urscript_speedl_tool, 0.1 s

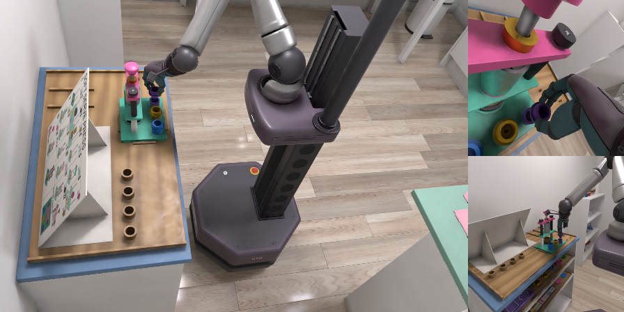R -97 1010 1000, 0 100 0, -72 0 69, 27, tips 15 24 124, 24 65 125, 7 66 126, -10 43 56, -22 42 51. Base. Camera 1116, 14 79 59, 98 -17 0

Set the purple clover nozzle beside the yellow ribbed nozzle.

speedl(in_tool([0.000, 0.000, 0.000, 0.00, 0.00, 0.00]), a=5)
rq_move(223)
set_thumb([0.000, 0.000, 0.000])
set_index([0.000, 0.000, 0.000])
set_middle([0.000, 0.000, 0.000])
set_ring([0.000, 0.000, 0.000])
set_little([0.000, 0.000, 0.000])
set_base([0.000, 0.000, 0.00])
